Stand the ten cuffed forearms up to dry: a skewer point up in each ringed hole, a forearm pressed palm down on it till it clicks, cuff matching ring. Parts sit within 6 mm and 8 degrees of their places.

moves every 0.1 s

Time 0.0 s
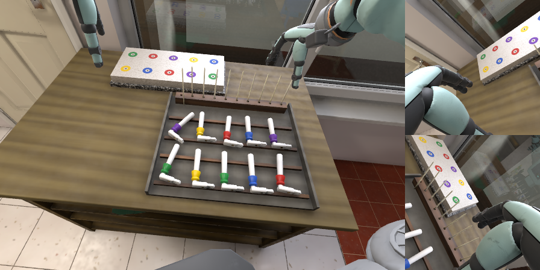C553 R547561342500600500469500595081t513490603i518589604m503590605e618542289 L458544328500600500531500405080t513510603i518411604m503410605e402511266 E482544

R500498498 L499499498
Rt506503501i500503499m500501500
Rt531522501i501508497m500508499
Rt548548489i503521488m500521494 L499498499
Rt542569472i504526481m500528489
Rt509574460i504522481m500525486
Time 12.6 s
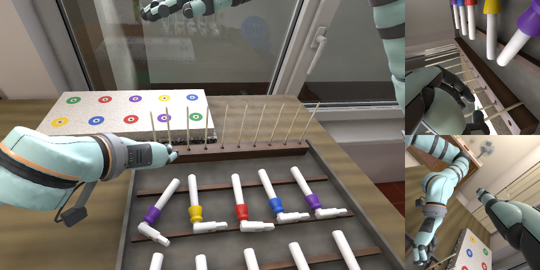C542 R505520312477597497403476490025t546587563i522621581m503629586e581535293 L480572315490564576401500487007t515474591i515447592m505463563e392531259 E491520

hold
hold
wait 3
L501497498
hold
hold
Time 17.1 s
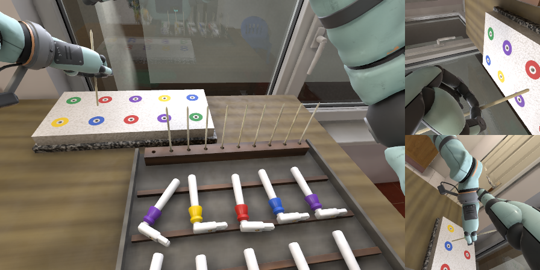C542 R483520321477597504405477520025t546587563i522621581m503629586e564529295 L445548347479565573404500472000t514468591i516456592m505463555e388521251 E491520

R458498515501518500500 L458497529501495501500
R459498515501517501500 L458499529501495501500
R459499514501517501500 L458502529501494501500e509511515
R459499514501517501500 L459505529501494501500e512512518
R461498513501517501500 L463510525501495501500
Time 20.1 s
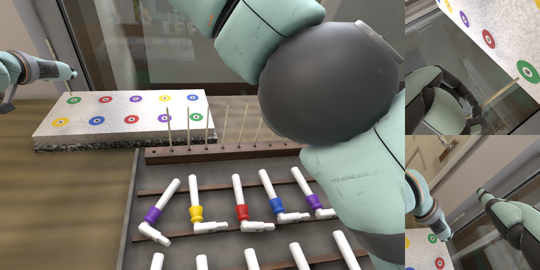C542 R442520337483597517432476569025t546587563i522621581m503629586e524516283 L409561372456538581411489456000t516468591i516456592m505462554e389532257 E491520

hold
L502499498
L502502498501500500500
L503505498502500501500
L503506498
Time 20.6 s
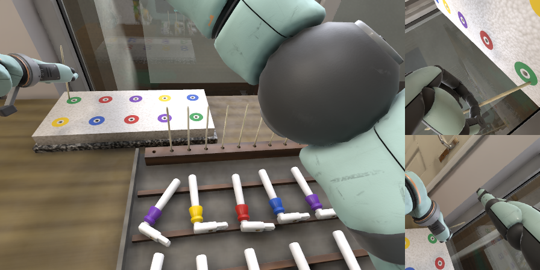C542 R442520337483597517432476569025t546587563i522621581m503629586e524516283 L409562372455537582411489456000t514466590i516457591m505462554e389533257 E491520

L502506498t501497498i501504499
L501505498
L502505498
L502504498t500496498
L502503498i500503498
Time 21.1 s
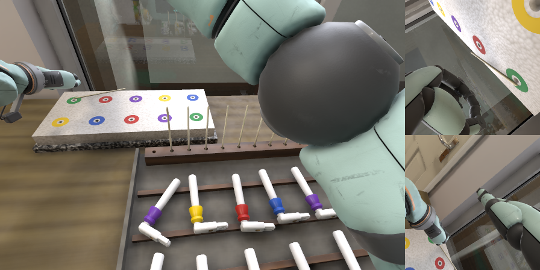C542 R442520337483597517432476569025t546587563i522621581m503629586e524516283 L409566372455536582411489456000t515467590i517458591m505462554e389536257 E491520

L502501498t501497499i500502499
Lt501497499m500500501
Lt501498499i500501499m500501502
Lm500501502
Lm500500502
hold
L502499498m500500501
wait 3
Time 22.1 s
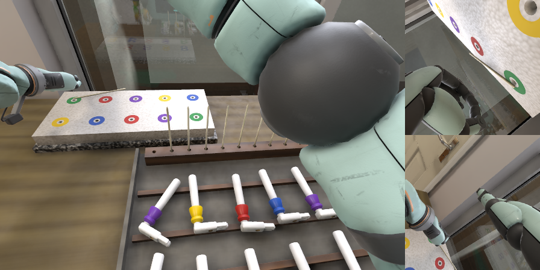C542 R442520337483597517432476569025t546587563i522621581m503629586e524516283 L410567372455536582411489456000t515467591i516458591m505463557e389536257 E491520

L502485498
L502470498500499499500
L499458495501495496500
L494452492502490493500
L488451488502487491500e499481493
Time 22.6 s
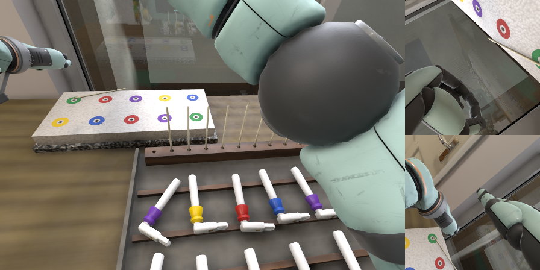C542 R442520337483597517432476569025t546587563i522621581m503629586e524516283 L408551371451538579414495449000t515467591i516458591m505463557e388529255 E491520

R502499498 L483452485502486491500t500499499e498481491
L480453483502486491500
L478454482502486491500
L476456481502486491500
L476456481502486490500
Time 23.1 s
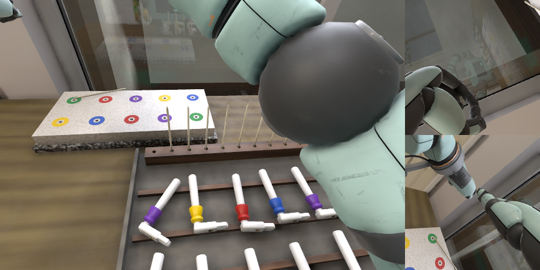C542 R442520337483597517432476569025t546587563i522621581m503629586e524516283 L395526361440546565431511428000t514467590i516458591m505463557e385520247 E491520

L476456481502486490500t500498499
L475456480502486491500
L476456480502486491500
L477456481502487491500
L479460483502488492500
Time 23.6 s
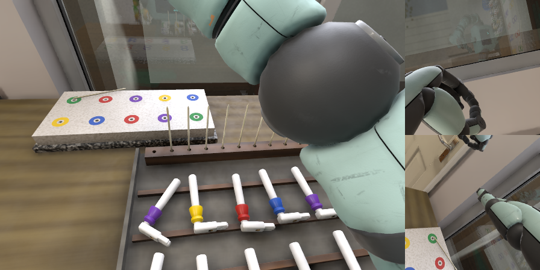C542 R442520337483597517432476569025t546587563i522621581m503629586e524516283 L381503351434556551455525414000t514467590i516458591m505463557e386513243 E491520

L482465485502489493500e510485503
L487470488502491495500
L491477491501493496500
L496487495500496498500
L500495498
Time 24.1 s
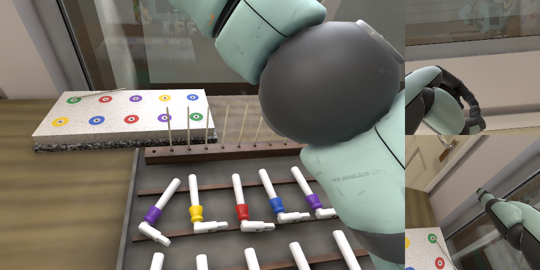C542 R442520337483597517432476569025t546587563i522621581m503629586e524516283 L374490345433562542471530409000t514467590i516458591m505463557e390507244 E491520

hold
hold
hold
B498501494
B496504485
B493508475
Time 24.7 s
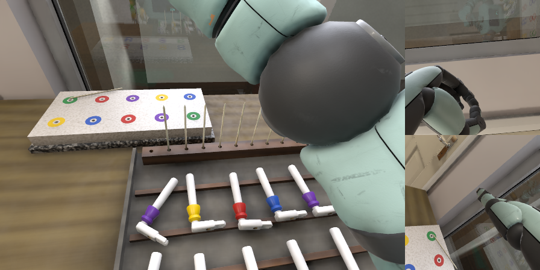C543 R442520337483597517432476569025t546587563i522621581m503629586e524516282 L373490345433561542471530409000t514467590i516458591m505463557e390507243 E491520

B489511464
B487513455
B485516447
B483518439
B481520433
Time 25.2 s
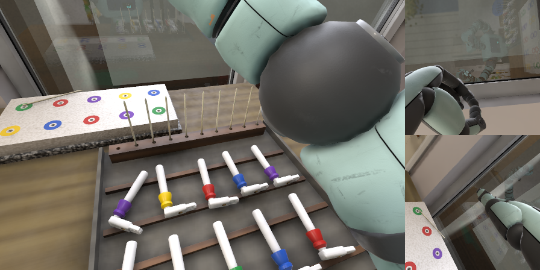C542 R442520337483597517432476569025t546587563i522621581m503629586e526516281 L373490345433561542471530409000t514467590i516458591m505463557e391507245 E491520

B480521428
B479522425
B479523423
B479524422
B479523423
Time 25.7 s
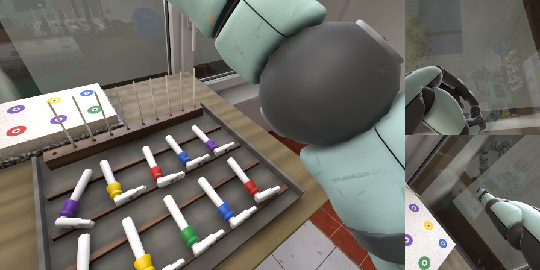C542 R442520337483597517432476569025t546587563i522621581m503629586e524516283 L373490345433561542471530409000t514467590i516458591m505463557e390507244 E491520

B479522426
B480521430
B482519436
B484517443
B486515450
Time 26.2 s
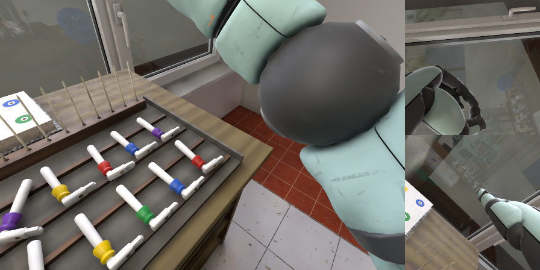C542 R442520337483597517432476569025t546587563i522621581m503629586e524516283 L373490345433561542471530409000t514467590i516458591m505463557e390507244 E491520

B488512458
B491509468
B494506479
Lt500497499 B497503490
hold
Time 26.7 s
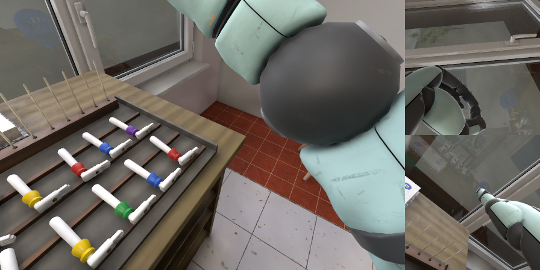C542 R442520337483597517432476569025t546587563i522621581m503629586e524516283 L373490345433561542471530409000t514467590i516458591m505463557e390507244 E491520

Lt501497499
Lt501498499
hold
hold
hold
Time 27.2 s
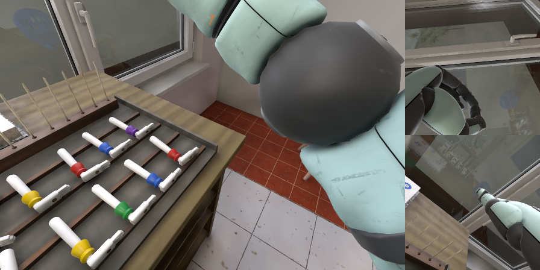C542 R442520337483597517432476569025t546587563i522621581m503629586e524516283 L373490345433561542471530409000t514467590i516458591m505463557e390507244 E491520

hold
E503500
E520500
E550500
E583500
E607500
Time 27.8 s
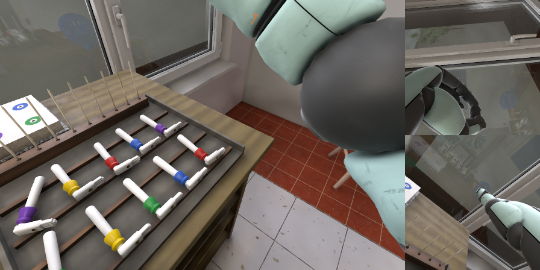C543 R461520345486597520444476579025t546587563i522621581m503629586e533516278 L395490364441561552457530415000t514467590i516458591m505463557e395507261 E502520

E615500
Lt500499499 E604500
E577500
hold
hold
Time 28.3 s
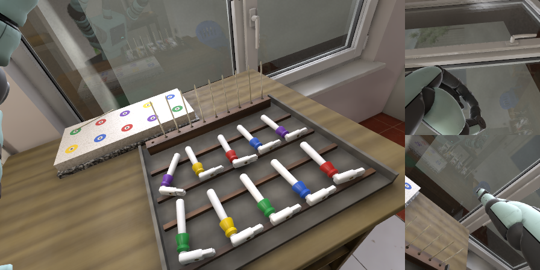C539 R519521349497597524486476596025t546587563i522621581m503629586e554517257 L469491396471561573423530444000t514467590i516458591m505463557e423508304 E530520

hold
hold
hold
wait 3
Le507511508
Le510519513
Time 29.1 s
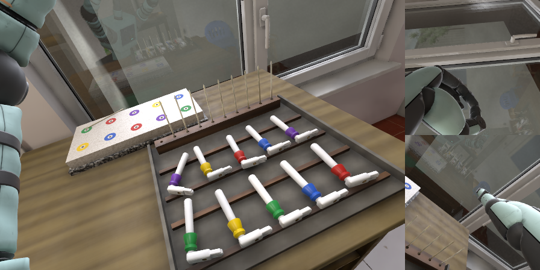C539 R522521349497597524488476596025t546587563i522621581m503629586e554517256 L473491397472561574422530446000t514467590i516458591m505463557e425510307 E532520

Le512519513
L501498498e513517511
Le515518511
Le516517510
Le518517510
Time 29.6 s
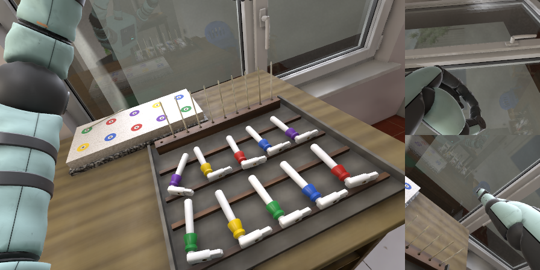C539 R522521349497597524488476596025t546587563i522621581m503629586e554517256 L473491397472562574422530446000t514467590i516458591m505463557e431519313 E532520

Re498502501 Le522518509
Le525517508
Le524514506
L500496497t500498499e526512504
Le530513503
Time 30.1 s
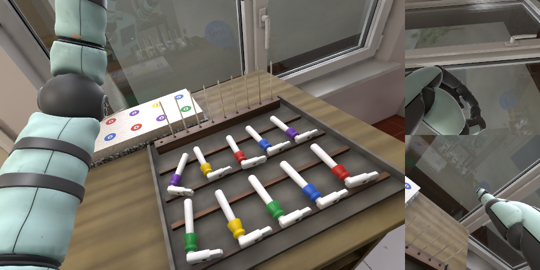C539 R522521349497597524488476596025t546587563i522621581m503629586e555517255 L473491397473562574422530446000t514467590i516458591m505463557e443528316 E532520

L501498498t501498499e523508501
hold
L500497497
hold
hold
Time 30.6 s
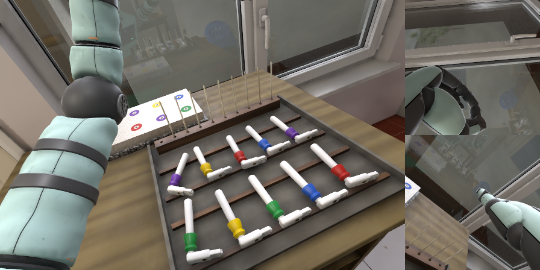C539 R522521349497597524488476596025t546587563i522621581m503629586e554517256 L473491397472561574422530446000t515467590i516458591m505463557e448530317 E532520

L491507498499495497500
L480517498497490494500t500500499i500499500m500500501
L472523499496487492500t500504500i499493500m500500502
L468525499496485490500t500508501i499489501m500499503
L467526499495485490500t500507501i498490501m500499503
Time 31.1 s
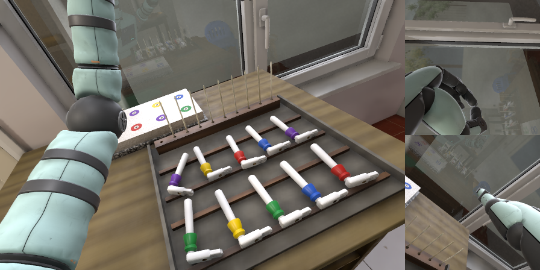C539 R522521349497597524488476596025t546587563i522621581m503629586e554517255 L461502397467569565437536431001t515471590i516452591m505463559e442539319 E532520

L467525499495485491500m500500502
L467525498495484491500m500501503
L466525498495484490500m500500501
L466525499495484490500i500501500m500500501
L466525499495485491500i500501499
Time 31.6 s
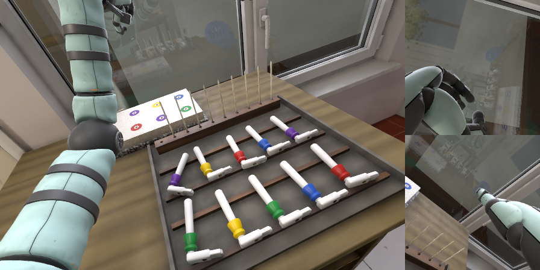C539 R522521349497597524488476596025t546587563i522621581m503629586e555517255 L442517397465581547468537413008t514475591i514446592m505463562e435550318 E532520

L466525499495485491500
L466525499495484491500t500499500
L466524499495484491500
L466524499496484491500
L466525499496485491500
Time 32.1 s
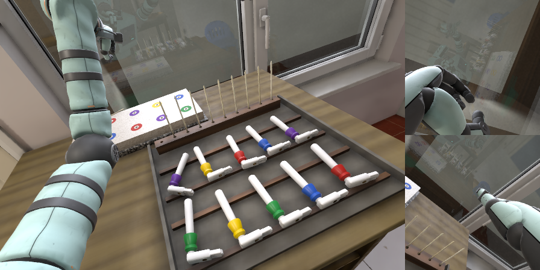C539 R522521349497597524488476596025t546587563i522621581m503629586e555517255 L423533397469590530502532405007t515474591i515447591m505463562e430557317 E532520

L465525499495485491500
L466525499495484490500
L467526499496484490500
L467527499496485491500
L468528499495485491500
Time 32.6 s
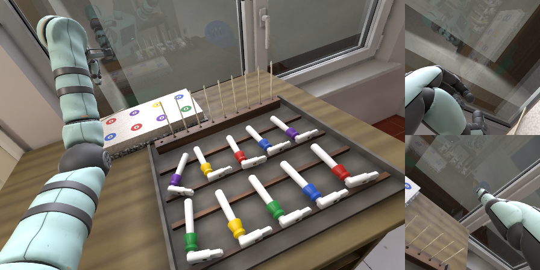C539 R522521349497597524488476596025t546587563i522621581m503629586e555517255 L404549397481597514535520408007t515474591i515447591m505463562e424561315 E532520

L469529498495485491500
L471530498496485491500
L475531499496485491500
L480531499496486492500
L488527498497490495500
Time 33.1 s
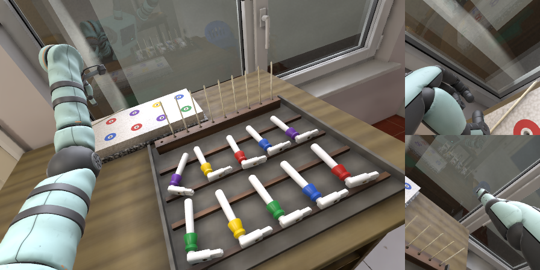C539 R522521349497597524488476596025t546587563i522621581m503629586e555517255 L389568397497600502561503421007t515474591i515447591m505463562e419560314 E532520

L496522498499495497500
L500512498500498499500
L501502498500499500500
hold
hold
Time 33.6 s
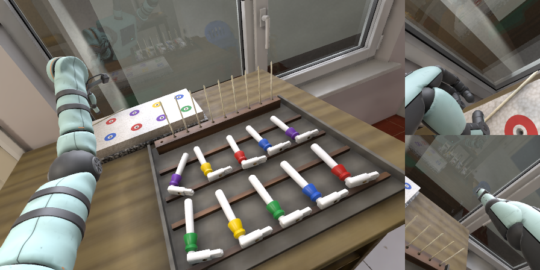C539 R522521349497597524488476596025t546587563i522621581m503629586e555517255 L388574397500600500565500424007t515474591i515447591m505463562e419562313 E532520

hold
hold
L501497498
hold
L501497498
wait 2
L500507497
L500516496
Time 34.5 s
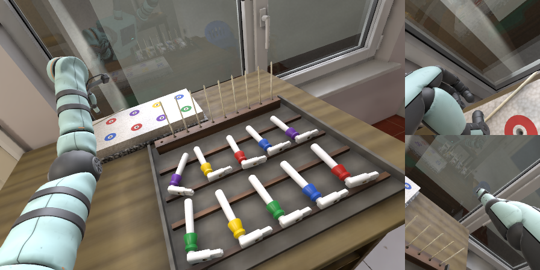C539 R522521349497597524488476596025t546587563i522621581m503629586e555517256 L388575397500600500565500424007t515474591i515447591m505463562e419563313 E532520

L500517496
L500514497
L500509497500500499500
L501505497
L501503498
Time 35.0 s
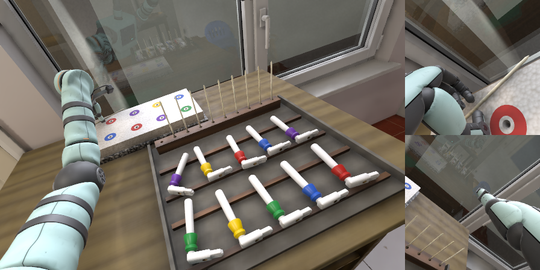C539 R522521349497597524488476596025t546587563i522621581m503629586e555517255 L388583396501600500565500424007t515474591i515447591m505463562e418569312 E532520

L501502498
hold
L500500498
Lt500501500i500500501
Lt500500499i500501500
Lt500497499i500503499m500500498
L501500498m500500497
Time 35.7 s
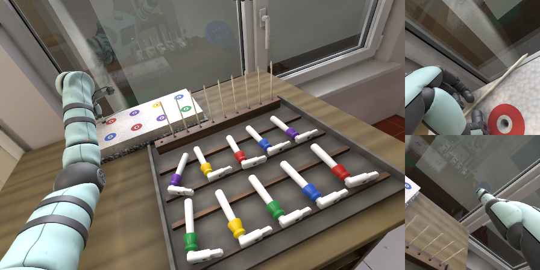C539 R522521349497597524488476596025t546587563i522621581m503629586e555517256 L387584396501600500565500424005t515473590i515448590m505463561e418570312 E532520

hold
L501499498i500502500m500500497
hold
Lt500499500i500502500m500500497
Lt500498500i500502500
Li500502500m500500497
L501498498i500502500
L501496498t500498499i500502500
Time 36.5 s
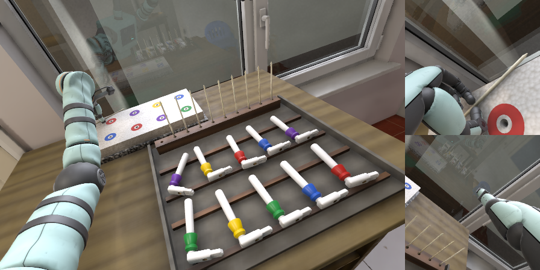C539 R522521349497597524488476596025t546587563i522621581m503629586e555517256 L388584396501600500565500424000t515470589i515451590m506463555e418570312 E532520

L501493498i500502500
L500491498t500498500i500502500m500499500
L500490498
L501488498t500498502i500503502m500500508
L501487498t500497501
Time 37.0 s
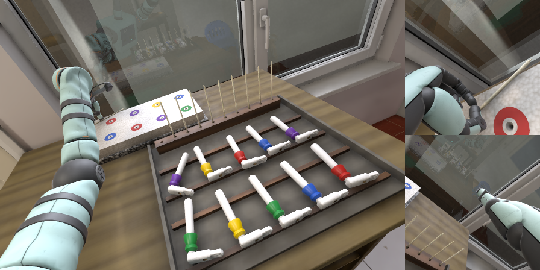C539 R522521349497597524488476596025t546587563i522621581m503629586e555517255 L388580396501600500565500424000t515467590i516454591m506463556e418567312 E532520

Lt500497501i500504501
Lt500501500i500501499
Lt500498499i501504498m499500500
Lm500500498
Lt500498499i500502499
Lt500502500i499498500m500500499
Lt500506500i499492500m500500501
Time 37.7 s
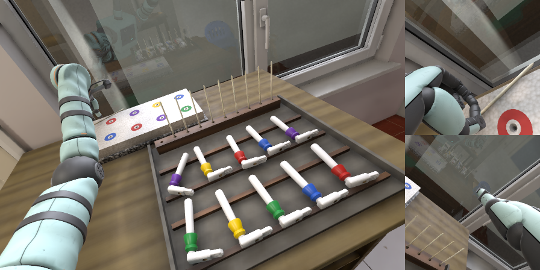C539 R522521349497597524488476596025t546587563i522621581m503629586e555517255 L388579396501600500565500424000t514466590i516456592m505463560e418566313 E532520

Lt500508501i499491500m500500502
Lt500506500
Lt500504500
hold
Li500499500
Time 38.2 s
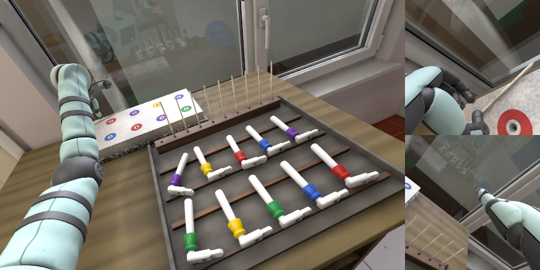C539 R522521349497597524488476596025t546587563i522621581m503629586e555517255 L388579396501600500565500424006t514474590i515447592m505463562e418566313 E532520

L500500497
L500505497
L500508497500500501500
L500507497
L500505498
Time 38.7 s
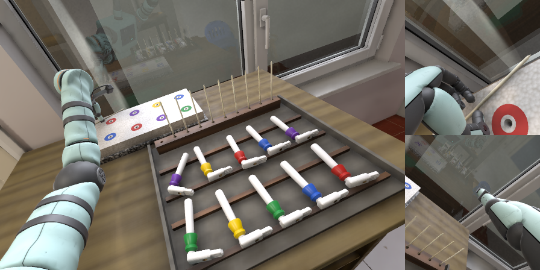C539 R522521349497597524488476596025t546587563i522621581m503629586e555517255 L387583396500600500565500424007t514475590i515447592m505463562e418569312 E532520

L501503498
L501502498
hold
hold
hold
Lt500495500i500504500
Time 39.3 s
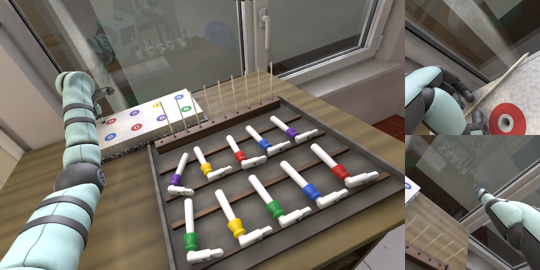C539 R522521349497597524488476596025t546587563i522621581m503629586e555517256 L387584396500600500565500424007t514475590i515447591m505463562e418570312 E532520

hold
Li500504500
Li500504501
Lt500498500i500504501
Li500504500
Lt500497500i501505500
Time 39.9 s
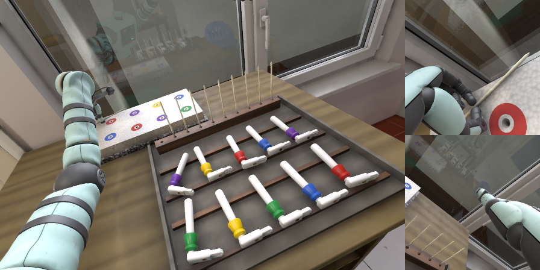C539 R522521349497597524488476596025t546587563i522621581m503629586e555517256 L387584396500600500565500424000t515469590i515453591m506463562e418570312 E532520

Lt500496500
Li500504500
Lt500500499i500501500
Lt501498498i501503498m500500499
Lm500500497
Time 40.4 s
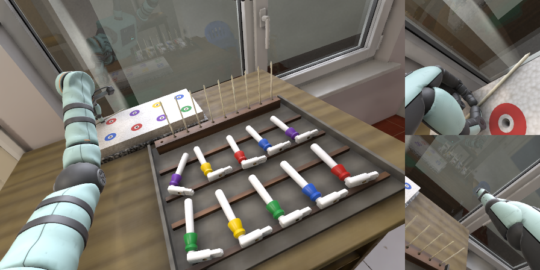C539 R522521349497597524488476596025t546587563i522621581m503629586e555517256 L387584396500600500565500424000t515468590i516455591m506463562e418570312 E532520

Lt501497498i501504498
Lm500500497
Li500503499m500500497
hold
hold
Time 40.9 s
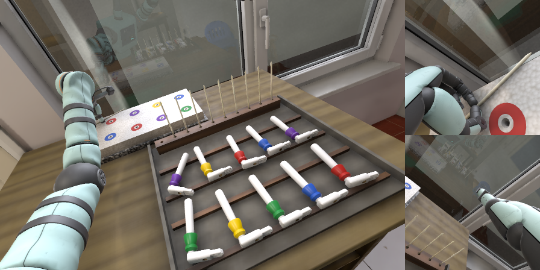C539 R522521349497597524488476596025t546587563i522621581m503629586e555517256 L387584396500600500565500424000t515468590i516455591m506463557e418570312 E532520

Lm500500497
hold
hold
hold
hold
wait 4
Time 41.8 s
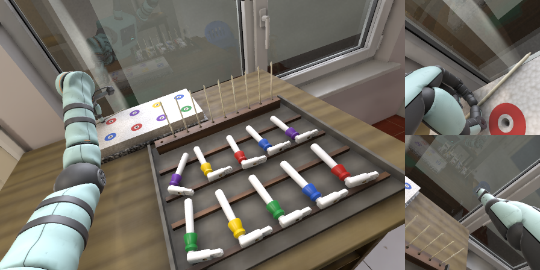C539 R522521349497597524488476596025t546587563i522621581m503629586e555517256 L387584396500600500565500424000t515468590i516455591m506463554e418570312 E532520

L501497498
L501494498
L501492498
L500490497
L500489497
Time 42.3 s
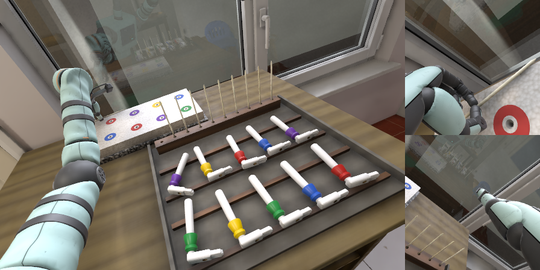C539 R522521349497597524488476596025t546587563i522621581m503629586e555517255 L387581396500600500565500424000t515468590i516456591m506463554e418568312 E532520

L501488498
L501488498
L500488498
L501491498
L501496498
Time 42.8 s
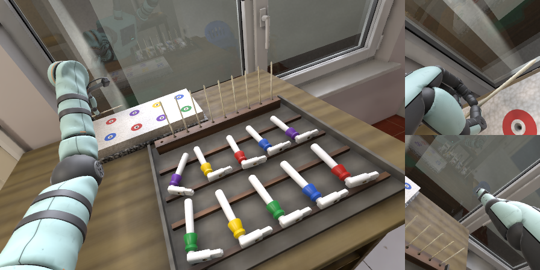C539 R522521349497597524488476596025t546587563i522621581m503629586e555517255 L387577396500600500565500424000t515468590i516456591m506463554e419565313 E532520

hold
hold
L501493498
L501489498
L501491497
hold
